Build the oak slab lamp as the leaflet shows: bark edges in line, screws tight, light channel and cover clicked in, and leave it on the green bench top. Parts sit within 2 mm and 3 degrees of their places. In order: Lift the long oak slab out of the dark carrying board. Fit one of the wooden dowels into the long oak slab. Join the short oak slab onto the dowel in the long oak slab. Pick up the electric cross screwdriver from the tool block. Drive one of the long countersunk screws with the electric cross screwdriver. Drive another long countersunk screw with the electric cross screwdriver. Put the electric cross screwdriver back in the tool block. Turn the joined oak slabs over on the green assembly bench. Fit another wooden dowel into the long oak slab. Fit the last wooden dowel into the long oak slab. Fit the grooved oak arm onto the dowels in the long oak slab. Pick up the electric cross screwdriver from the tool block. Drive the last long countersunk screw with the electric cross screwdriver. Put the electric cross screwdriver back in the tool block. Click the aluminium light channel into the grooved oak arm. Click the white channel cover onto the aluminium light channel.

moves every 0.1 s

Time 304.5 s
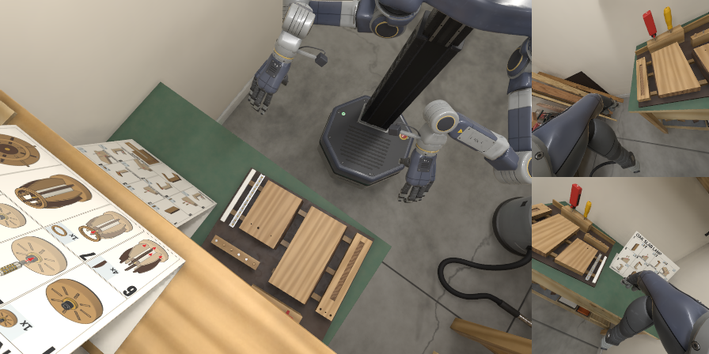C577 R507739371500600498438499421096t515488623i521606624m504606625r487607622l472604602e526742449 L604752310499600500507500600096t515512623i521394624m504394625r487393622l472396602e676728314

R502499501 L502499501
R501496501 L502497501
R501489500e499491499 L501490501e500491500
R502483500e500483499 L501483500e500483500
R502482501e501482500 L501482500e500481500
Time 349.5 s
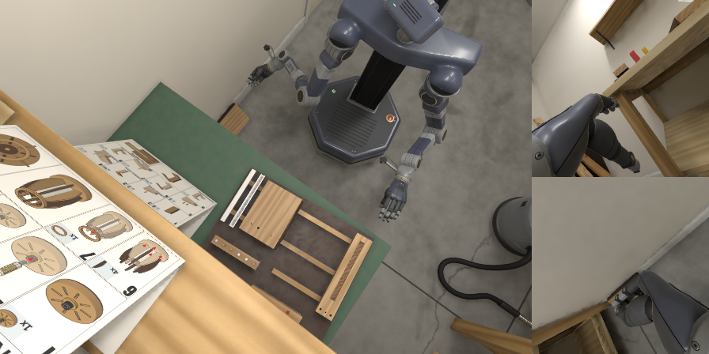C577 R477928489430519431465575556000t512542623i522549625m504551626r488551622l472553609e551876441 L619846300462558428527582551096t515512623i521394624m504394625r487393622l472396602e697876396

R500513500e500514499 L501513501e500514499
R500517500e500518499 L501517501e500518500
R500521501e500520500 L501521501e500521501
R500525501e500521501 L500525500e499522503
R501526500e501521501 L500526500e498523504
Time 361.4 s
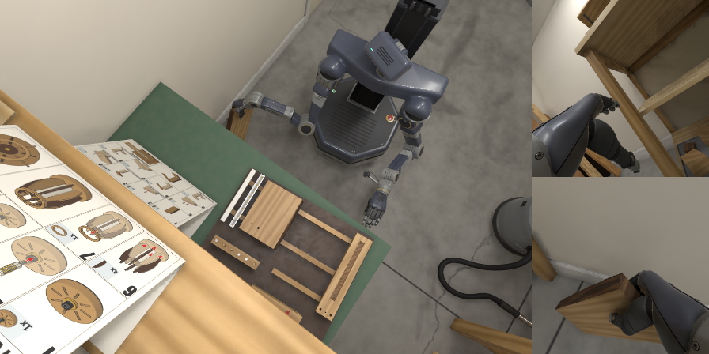C577 R459962454490595471430514570022t516525624i521562625m504561625r488560621l473558609e556931428 L619906300462558428527582551096t515512623i521394624m504394625r487393622l472396602e697935396

R498491492515491495500
R498490493515492496500
R498491493514492496500
R498492494512493497500
R498492495509495497500
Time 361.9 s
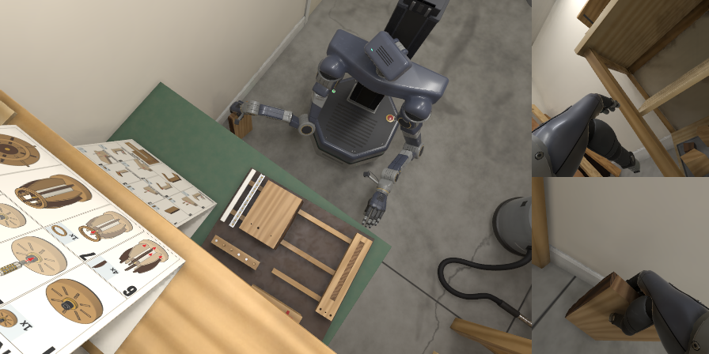C577 R459960451499600495421502562022t516525624i521562626m504561625r488560621l474558609e555930427 L619906300462558428527582551096t515512623i521394624m504394625r487393622l472396602e697935396

R499492496506496498500
R499494498503498499500
R500496500501499500500t498540482
hold
hold
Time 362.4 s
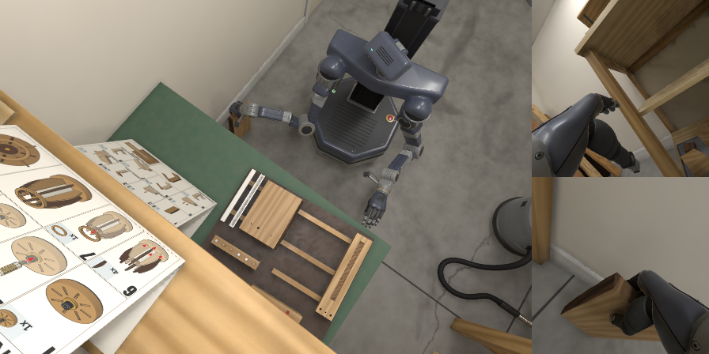C577 R458959451501600500419501559022t516525624i521562626m504561625r487560621l474559609e554930427 L619906300462558428527582551096t515512623i521394624m504394625r487393622l472396602e697935396

hold
hold
hold
R501495500
hold
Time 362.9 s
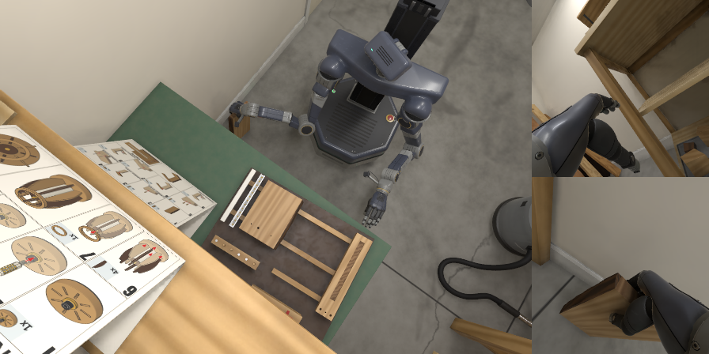C577 R458959451500600500420501559022t516525624i521562626m504561625r487560621l474559609e554930427 L619906300462558428527582551096t515512623i521394624m504394625r487393622l472396602e697935396

hold
hold
R500496500
Re498505510
Re498510520
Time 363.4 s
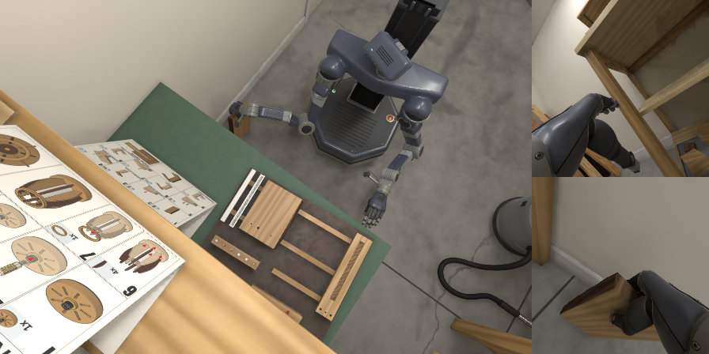C577 R458958451501600500419501559022t516525624i521562626m504561625r487560621l474559609e554931429 L619906300462558428527582551096t515512623i521394624m504394625r487393622l472396602e697935396

Re498510522
Re497508520
Re496507519
Re496506519
Re496505518
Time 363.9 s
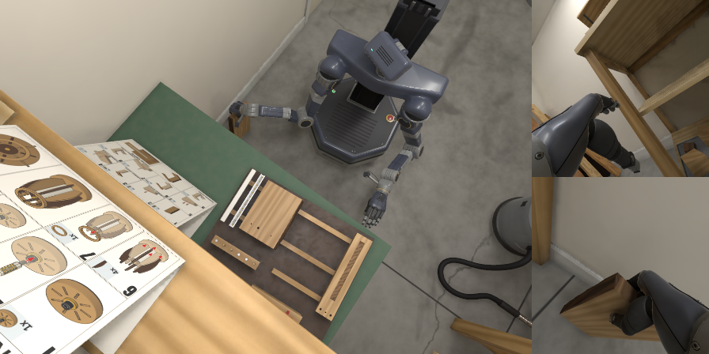C577 R458959451501600500419501559022t516525624i521562626m504561625r487560621l474559609e553935440 L619906300462558428527582551096t515512623i521394624m504394625r487393622l472396602e697935396

Re496504517
hold
hold
hold
R500493500
R500490500
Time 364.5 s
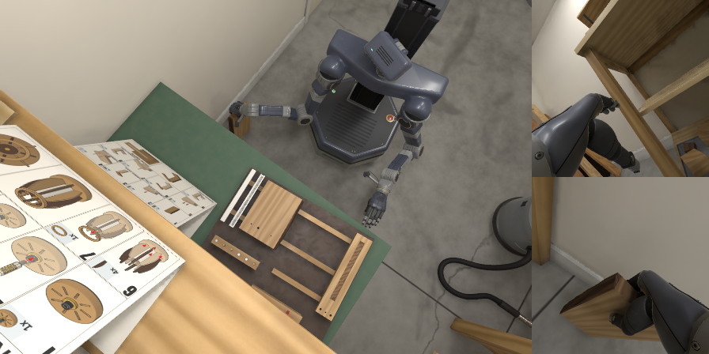C577 R458958451501600500419501559022t516525624i521562626m504561625r487560621l474559609e552936445 L619906300462558428527582551096t515512623i521394624m504394625r487393622l472396602e697935396

R501486499
R503483497500498500500
R506480493501495500500t497540482m501490495r500497499l500497499
R511480488501492500500
R516483480501488501500
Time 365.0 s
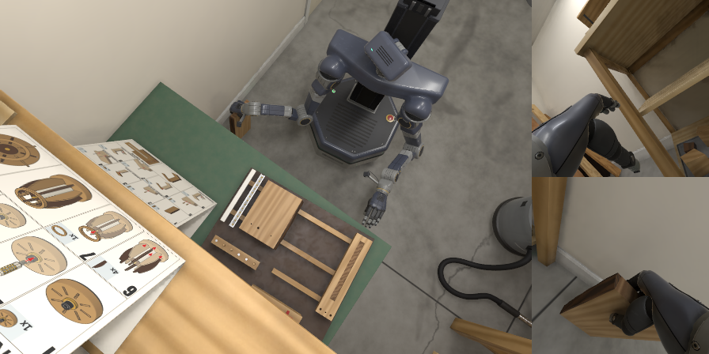C577 R461951448500600501416500554022t515524624i521561626m504561625r487560622l473559609e552936444 L619906300462558428527582551096t515512623i521394624m504394625r487393622l472396602e697935396

R521486475501485501500
R523488471502483500500
R524489469502482500500
R525490468501482500500
R526491467501482500500
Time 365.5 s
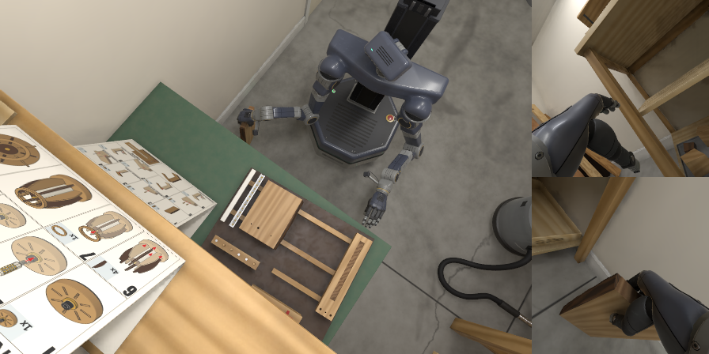C577 R473946432498600504403497525022t515524624i521561626m504561625r487560622l473559609e560939447 L619906300462558428527582551096t515512623i521394624m504394625r487393622l472396602e697935396

R526492465501482499500
R525493464501482498500
R526494463501482498500
R527494462500482498500
R528495461500482498500
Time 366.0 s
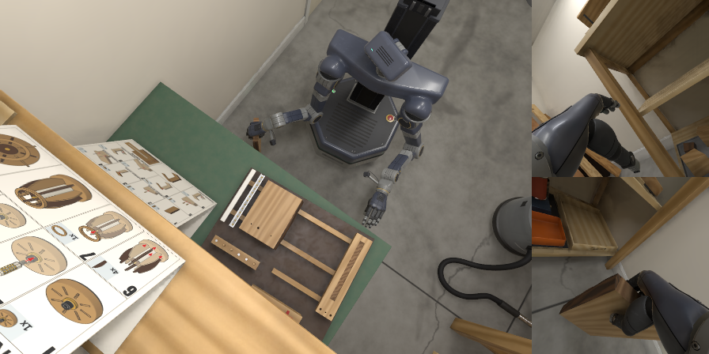C577 R488945412498600505400499491022t515524624i521561626m504561625r487560622l473559609e565941448 L619906300462558428527582551096t515512623i521394624m504394625r487393622l472396602e697935396

R529496461500482497500
R530496460499482497500
R531496459499482497500
R533497459499483496500
R535497460499483496500
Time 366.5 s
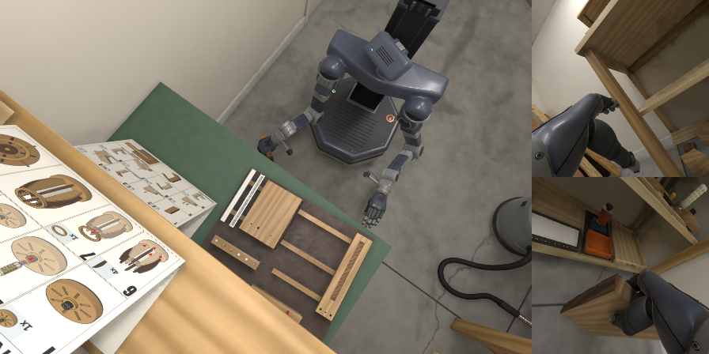C577 R505944390502600504409504458022t514524624i521561626m504561625r487560622l473559609e566940446 L619906300462558428527582551096t515512623i521394624m504394625r487393622l472396602e697935396

R537497463498483497500
R539497465498484497500t499541482m500490496l501496499
R542496468498485497500
R545495473498486498500
R548493480498488499500
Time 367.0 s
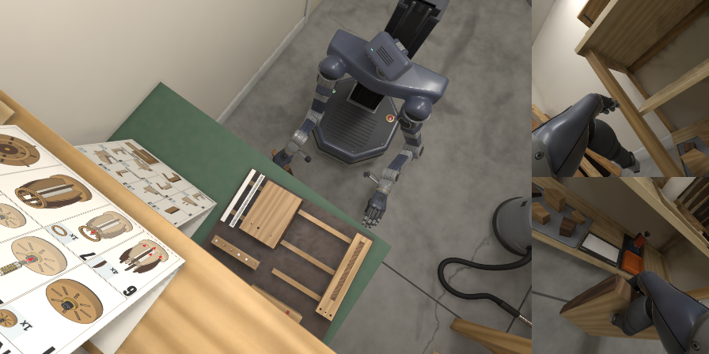C577 R527944372506600502426506433022t514524624i521561626m504561625r487560622l473559609e568940444 L619906300462558428527582551096t515512623i521394624m504394625r487393622l472396602e697935396

R551492486498489500500
R552491493499491501500
R551490499499493502500
R546490503499495502500
R539491506500497502500
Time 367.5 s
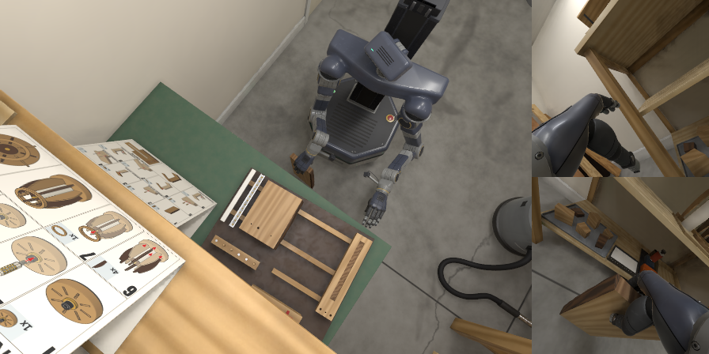C577 R555941369503600500437502423022t514524624i521561626m504561625r487560622l473559609e572941447 L619906300462558428527582551096t515512623i521394624m504394625r487393622l472396602e697935396

R528492505500498502500
R518494504
R508495502
R502496501
hold
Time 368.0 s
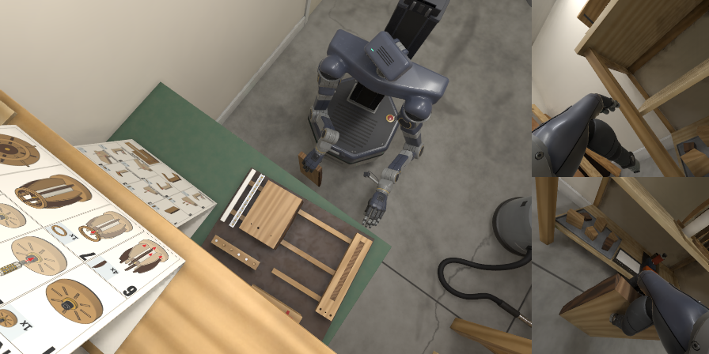C577 R563939371501600500438500421022t514524624i521561626m504561625r487560622l473559609e573941448 L619906300462558428527582551096t515512623i521394624m504394625r487393622l472396602e697935396

hold
hold
hold
R499498500
hold
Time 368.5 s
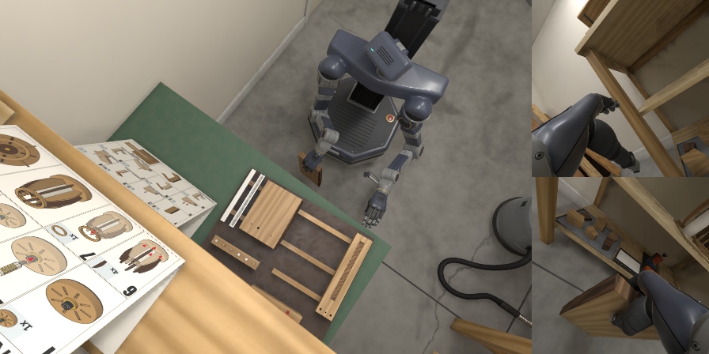C577 R563940371501600500438500421022t514524624i521561626m504561625r487560622l473559609e573941448 L619906300462558428527582551096t515512623i521394624m504394625r487393622l472396602e697935396

hold
hold
R500496501 L500498501
R500494501 L500496501
R500490501e497493497 L500493501e500494500
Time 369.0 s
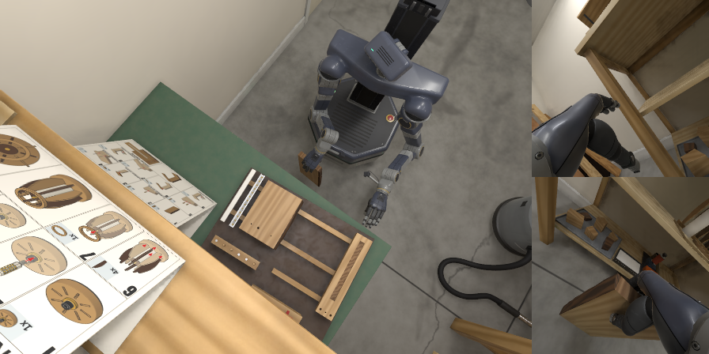C577 R563939371501600500438500421022t514524624i521561626m504561625r487560622l473559609e573941448 L619905300462558428527582551096t515512623i521394624m504394625r487393622l472396602e697935396

R500487500e497488498 L500489501e499489501
R500484500t500540482m500491496l501495498e499485498 L500486501e499486502
R501482501501500500500e500483498 L500484501e500484501
R500478501e500480498 L500481501e500481500
R500475500e499478497 L500477501e500479499
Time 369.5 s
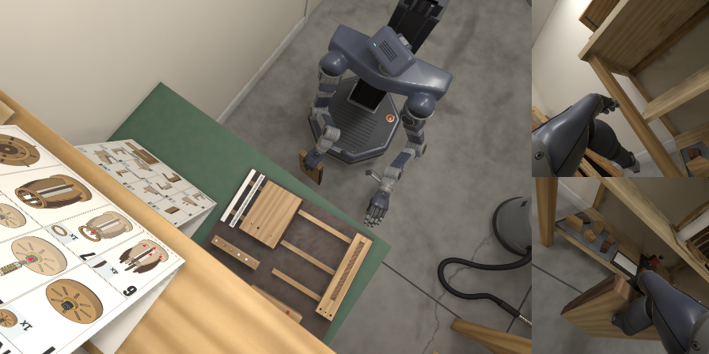C577 R563930371501600500438501421022t515524624i521561626m503561625r487560622l473559609e573933448 L619896300462558428527582551096t515512623i521394624m504394625r487393622l472396602e697927396

R500472500e499478495 L501475500e501478497
R500470501e499478493 L501472500e502477495
R500473501e499478495 L500475501e501478497
R500475500e499478497 L500477501e500479499
R500477500e500479498 L500479501e499480501
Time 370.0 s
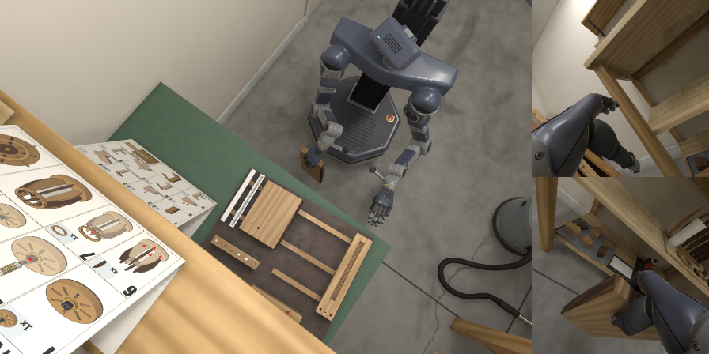C577 R563917371501600500438501421022t515524624i521561626m503561625r487560622l473559609e572921447 L619883300462558428527582551096t515512623i521394624m504394625r487393622l472396602e697915395

R500476500e500479498 L500479501e499480500
R500476501e500479498 L500478501e500479500
R500476501e499478498 L500477501e500479499
R500475501e499478498 L500477501e500479499
R500475500e500478497 L501477500e500479499
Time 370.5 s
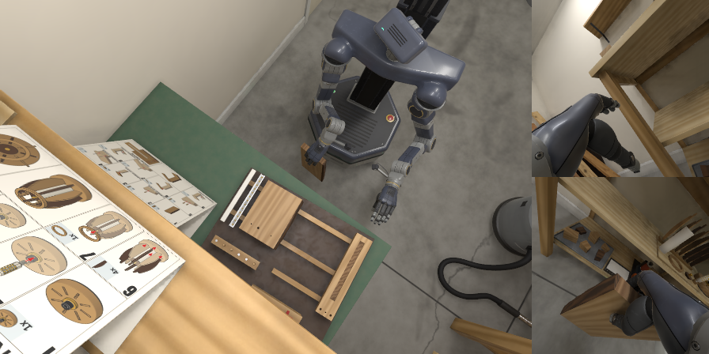C577 R563907371501600501438501421022t515524624i521561626m503561625r487560622l473559609e572910447 L619873300462558428527582551096t515512623i521394624m504394625r487393622l472396602e697903395

R500476500e500478498 L501478500e500479500
R500476501e499478498 L500478501e500479500
R500476501e499478498 L500479501e500479500
R500475501e500478497 L500477501e500479499
R500476500l500497499e500479497 L500478501e500479500
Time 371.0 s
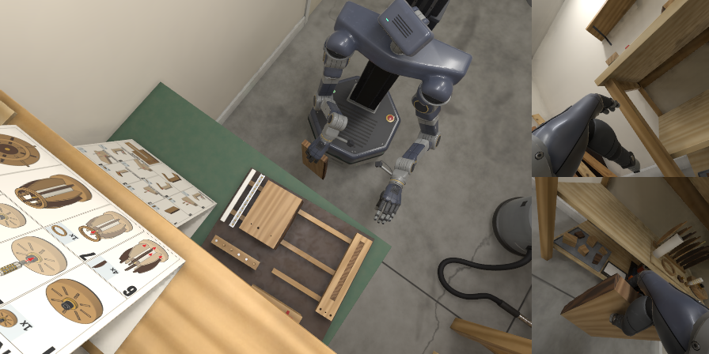C577 R563894371501600500438501421022t515524624i521561626m503561625r487560622l473559609e572898447 L619860300462558428527582551096t515512623i521394624m504394625r487393622l472396602e697891395

R500476500e500479498 L500479501e500480500
R500477501e499479498 L500480501e499480501
R500475501e499479497 L500477501e500479499
R500475501e500479497 L500477501e500479499
R500476501e500479498 L501479501e500479500
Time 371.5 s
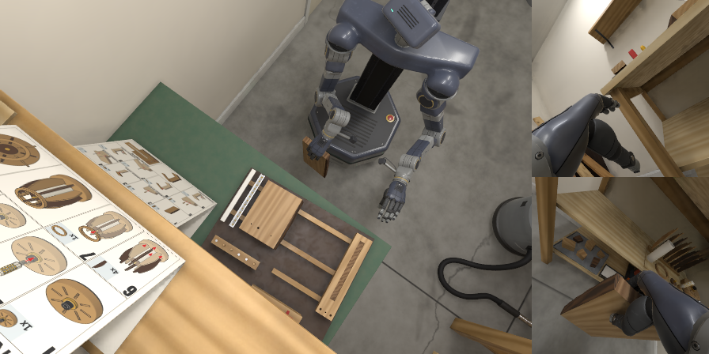C577 R563883371501600500438501421022t515524624i521561626m503561625r487560622l473559609e572887446 L619849300462558428527582551096t515512623i521394624m504394625r487393622l472396602e697880395

R500476501e499479498 L501479501e500479500
R500476501e499479498 L500478501e500479500
R500476500e500478497 L500477502e499479499
R500477500e500479498 L500479501e499480500
R500476501e499479498 L500478501e500479500
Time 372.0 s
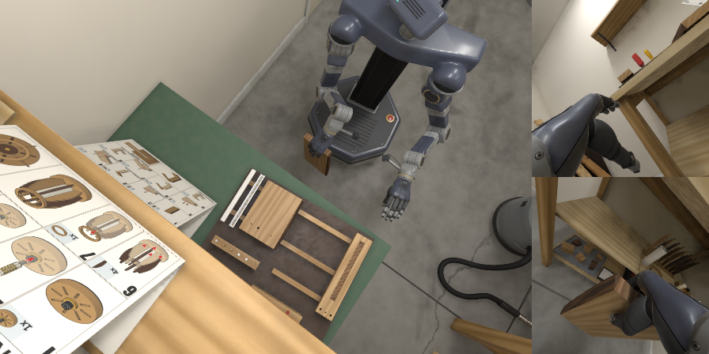C577 R563871371501600500438501421022t515524624i521561626m503561625r487560622l473559609e572875447 L619837300462558428527582551096t515512623i521394624m504394625r487393622l472396602e697869395

R500476501e499478498 L500478501e500479499
R501475501e500478498 L500478502e500479500
R501475501e500478497 L500477501e500479499
R500475501e499478497 L500477501e500479499
R499476501e499478497 L500478501e500479499
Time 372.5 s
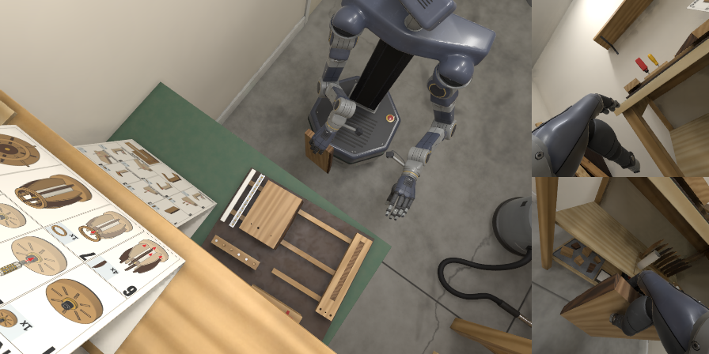C577 R563860371501600500438501421022t515524624i521561626m503561625r487560622l473559609e572864447 L619826300462558428527582551096t515512623i521394624m504394625r487393622l472396602e697857395

R500476501e500479498 L501478501e500479500
R501476501e500479498 L501479501e500479500
R500476501e499479498 L501479501e500479500
R500476501e499479498 L500479501e499479500
R500476501e500478498 L500478502e499479500
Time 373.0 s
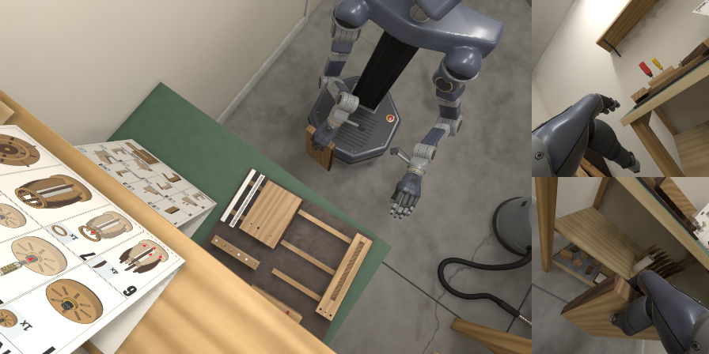C577 R563848371501600500438501421022t515524624i521561626m503561625r487560622l473559609e572852447 L619814300462558428527582551096t515512623i521394624m504394625r487393622l472396602e697846395

R500477501e500479499 L500479502e499479501
R500480501e500479501 L500481501e499480502
R500483501e500482502 L500485501e498483503
R500486501e500487500 L500489502e499488502
R500490501e500493500 L500492502e500493500
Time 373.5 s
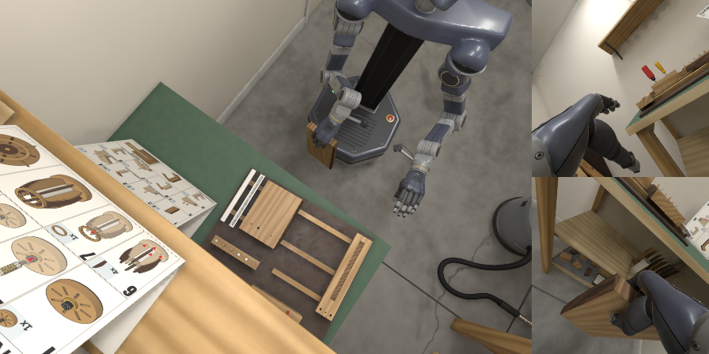C577 R563841371501600500438501421022t515524624i521561626m503561625r487560622l473559609e573842448 L619807300462558428527582551096t515512623i521394624m504394625r487393622l472396602e697836397

R500493501
hold
hold
hold
hold
R500493501 L500496501
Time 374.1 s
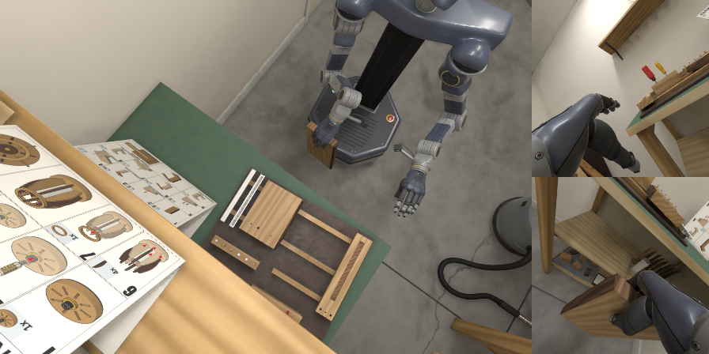C577 R563840371501600500438501421022t515524624i521561626m503561625r487560622l473559609e573841448 L619806300462558428527582551096t515512623i521394624m504394625r487393622l472396602e697835397

R500489501e499492497 L500491501e500492499
R500485501e499486499 L500487501e500486500
R500481501e500482499 L501483502e499482501
R501477501e500480497 L501479502e500481499
R501472501e499478494 L500474501e501478496
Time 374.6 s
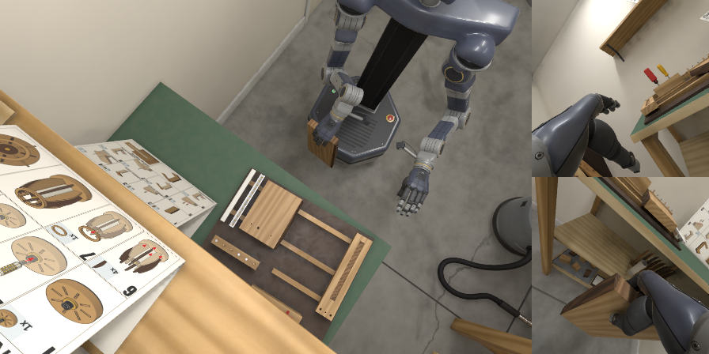C577 R563833371501600500438501421022t515524624i521561626m503561625r487560622l473559609e573834448 L619798300462558428527582551096t515512623i521394624m504394625r487393622l472396602e697828396

R500469501e498477492 L500472501e501477494
R500473501e499478495 L500475502e500478497
R500476501e500479497 L500478502e500479500
R500477501e500479498 L501479501e500479500
R500475501e499478497 L501478501e500479499
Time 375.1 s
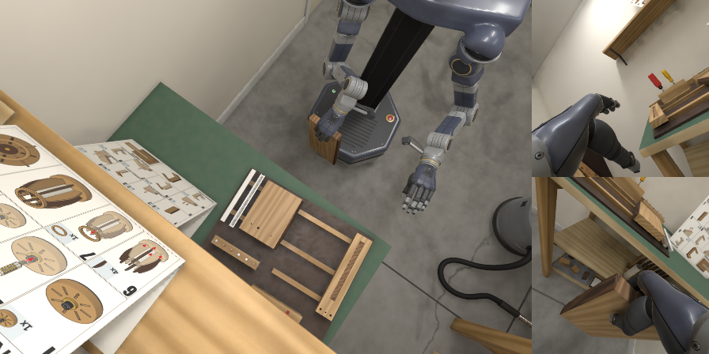C577 R563820371501600500438501421022t515524624i521561626m503561625r487560622l473559609e573822447 L619786300462558428527582551096t515512623i521394624m504394625r487393622l472396602e697816395

R500475501e499478497 L500477501e500479499
R500475501e499478497 L500477501e500479498
R500476501e500479498 L500478502e500479500
R500476501e500478498 L500478502e499479500
R500475501e499478497 L500477502e499479500
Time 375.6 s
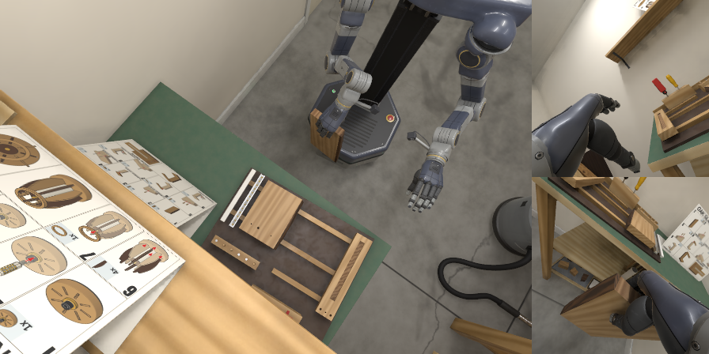C577 R563808370501600500438501421022t515524624i521561626m503561625r487560622l473559609e573811447 L619774300462558428527582551096t515512623i521394624m504394625r487393622l472396602e697804395

R500475501e499478497 L501477501e500479499
R500475501e499478497 L501478501e500479499
R501475501e500478497 L500478501e500479499
R501476502e500478498 L500478502e500479499
R500476502e499479498 L500478502e500479499
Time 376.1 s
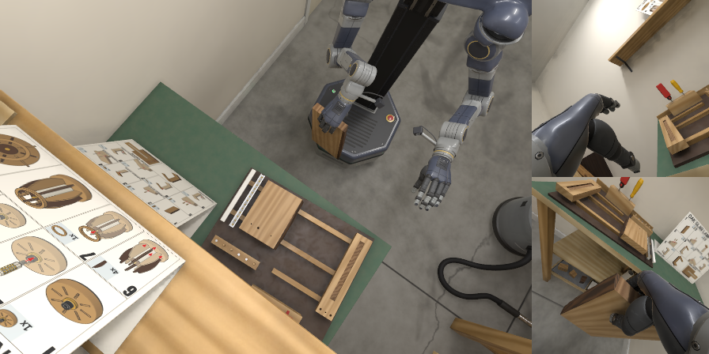C577 R563796370501600500438501421022t515524624i521561626m503561625r487560622l473559609e572799447 L619762300462558428527582551096t515512623i521394624m504394625r487393622l472396602e697793395

R500477501e499479498 L501479502e500479500
R500476501e500478497 L500478502e500479499
R500476501e500478498 L500478501e499479499
R500475501e499478498 L500478501e499479499
R500477502e499479499 L501480502e499479501
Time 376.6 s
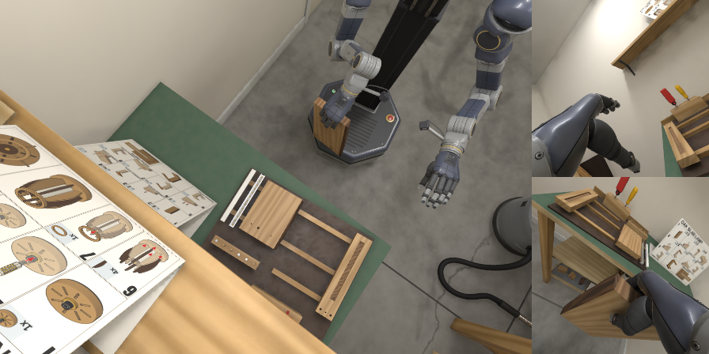C577 R563785370501600500438501421022t515524624i521561626m503561625r487560622l473559609e572787447 L619751299462558428527582551096t515512623i521394624m504394625r487393622l472396602e697781395

R500481502e500480502 L501483502e499481504
R500486501e500485502 L500488502e498486503
R500492501 L500494502
hold
hold
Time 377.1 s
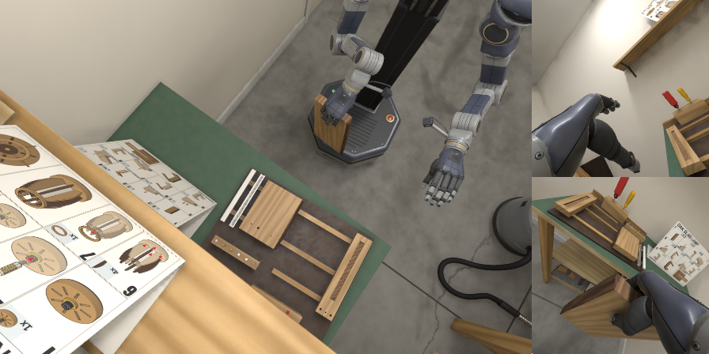C577 R563780371501600501438501421022t515524624i521561626m503561625r487560622l473559609e573781448 L619746300462558428527582551096t515512623i521394624m504394625r487393622l472396602e697775397

R501495501
Rt500540483i499477490m501491497l502496499
hold
hold
Re490499500
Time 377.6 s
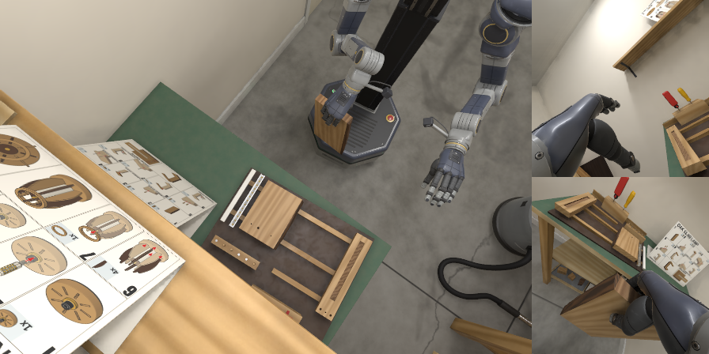C577 R563780370501600500438501421022t515524624i521561626m504561625r487560622l474559609e573781448 L619746300462558428527582551096t515512623i521394624m504394625r487393622l472396602e697775397

Re483498500
Re477497499
Rl500497499e470496499
Re462494498
Re453492497
Re443490496
Re442489494
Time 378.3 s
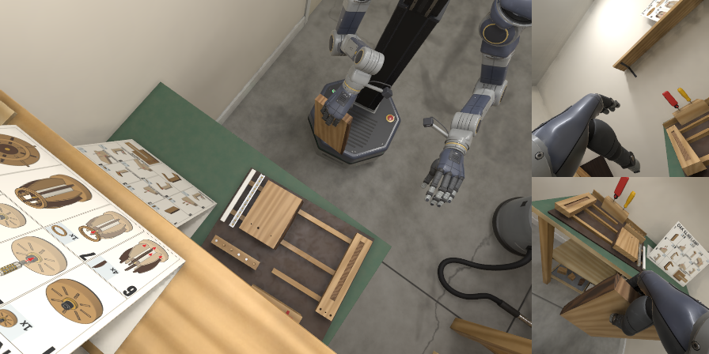C577 R563780370501600500438501421022t515524624i521561626m504561625r487560622l473559609e572781448 L619746300462558428527582551096t515512623i521394624m504394625r487393622l472396602e697775396

Re420482494
Re419479496
Re427477496
Re440477492
Re421464487
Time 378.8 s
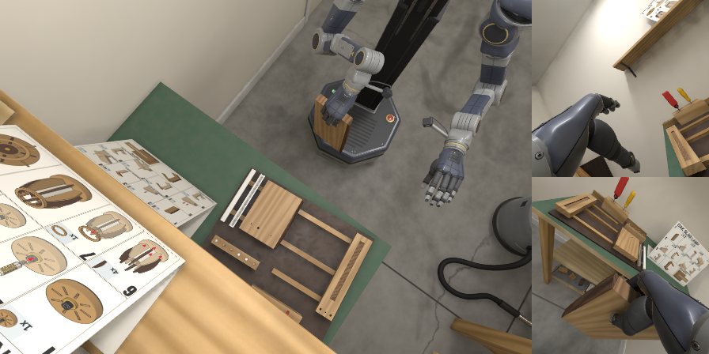C577 R564779370501600499439500421022t514524624i521561626m504561625r487560622l473559609e553777446 L619746300462558428527582551096t515512623i521394624m504394625r487393622l472396602e697775397

Re428461489
R499498502e443465488
Re432450483
Re450455487
Re460457486
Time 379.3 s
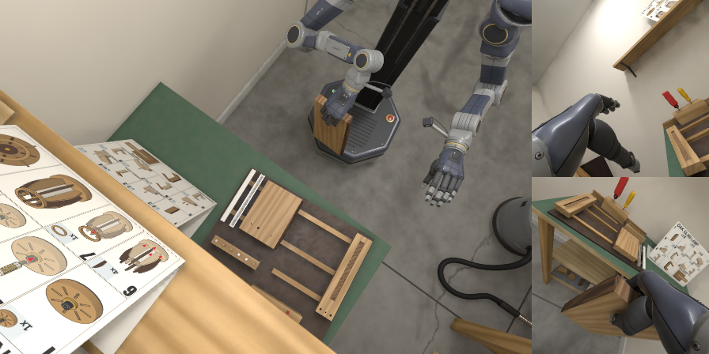C577 R563780370501600500438501421022t514524624i521561625m504561626r487560622l473559609e533766442 L619746300462558428527582551096t515512623i521394624m504394625r487393622l472396602e697775397

Re445435481
Re461444484
Re473456487
Re472455487
Re472454487
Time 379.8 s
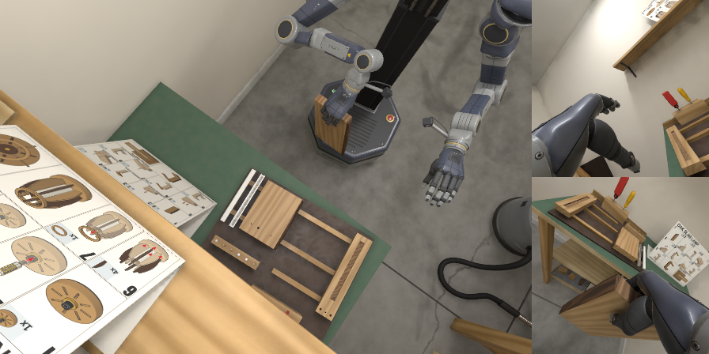C577 R563780370501600501438501421022t514524624i521561625m504561626r487560622l473559609e523755439 L619746300462558428527582551096t515512623i521394624m504394625r487393622l472396602e697775397

Re472454487
Re472454487
Rt501540483m501491496e472454487
Re472454487
Re472454487
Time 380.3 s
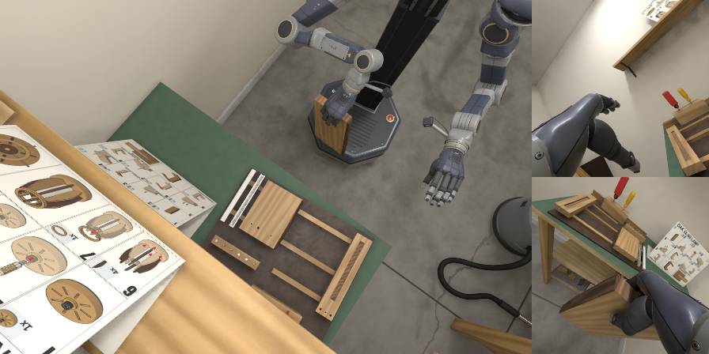C577 R563780370501600501438501421022t515524624i521561625m504561626r487560622l473559609e523755439 L619746300462558428527582551096t515512623i521394624m504394625r487393622l472396602e697775397

hold
R500497502
R500496501
R500490499
R499482497499499500500
R498471494
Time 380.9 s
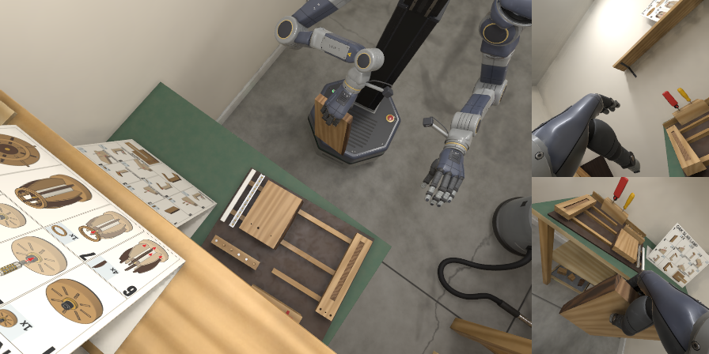C577 R563777369501600500439500421022t515524624i521561625m504561626r487560622l473559609e522754438 L619746300462558428527582551096t515512623i521394624m504394625r487393622l472396602e697775397

R498461490499500499500
R497452487498500499500e496476474
R496446485e491463471
R495445483498500500500e485448474
R495447480498500500500e483441480
